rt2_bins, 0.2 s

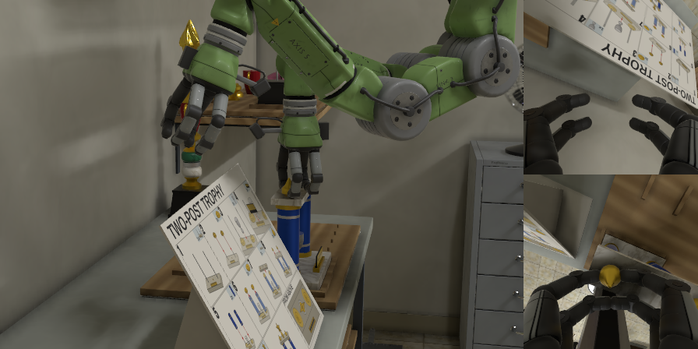R 381 170 947, 0 0 -100, 41 -91 0, 20, tips 18 -18 130, 18 18 130, -18 6 124, -18 -6 124. L 506 471 1084, 35 20 -92, -49 87 -1, 54, tips 18 35 134, 18 -35 134, -18 -34 134, -18 35 134. Base. Camera 157 1586 1270, 20 -96 -19, -98 -20 0

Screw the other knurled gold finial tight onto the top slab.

0 127 134 128 128 128 42 245 128 128 128 128 128 128 128 128 128 128 128 128 128 128 128 128 128 128 145 128 128 128 128 128 128 128 128 128 128 128 128 128 128 128
